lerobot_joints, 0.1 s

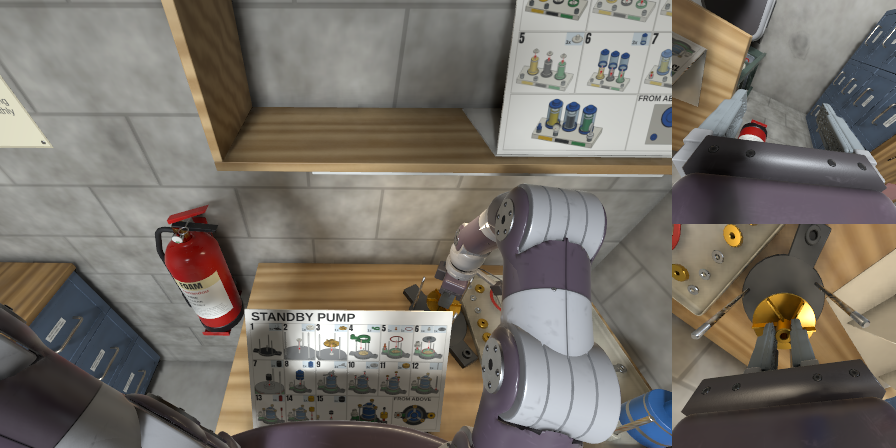R joints 13 29 21 98 0 33 -75, 448 -278 132, 1 0 -100, -88 48 -1, 21. L joints 69 -10 22 136 0 32 -52, 137 387 216, 0 -1 -100, -30 95 -1, 94. Torso joints 804. Base. Camera 24 1 805, 72 1 -69, 1 -100 0
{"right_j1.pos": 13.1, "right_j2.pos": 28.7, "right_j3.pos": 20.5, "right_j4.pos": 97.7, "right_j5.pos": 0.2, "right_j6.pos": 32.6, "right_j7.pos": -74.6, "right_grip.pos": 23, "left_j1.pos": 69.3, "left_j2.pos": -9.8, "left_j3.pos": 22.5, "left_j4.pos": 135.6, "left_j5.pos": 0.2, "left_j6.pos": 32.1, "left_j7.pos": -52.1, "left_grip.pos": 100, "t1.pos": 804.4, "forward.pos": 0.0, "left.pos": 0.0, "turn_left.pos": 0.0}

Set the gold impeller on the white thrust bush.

{"right_j1.pos": 13.2, "right_j2.pos": 29.1, "right_j3.pos": 20.7, "right_j4.pos": 97.5, "right_j5.pos": 0.2, "right_j6.pos": 32.2, "right_j7.pos": -74.7, "right_grip.pos": 0, "left_j1.pos": 69.3, "left_j2.pos": -9.8, "left_j3.pos": 22.5, "left_j4.pos": 135.6, "left_j5.pos": 0.2, "left_j6.pos": 32.0, "left_j7.pos": -52.1, "left_grip.pos": 100, "t1.pos": 804.4, "forward.pos": 0.0, "left.pos": 0.0, "turn_left.pos": 0.0}
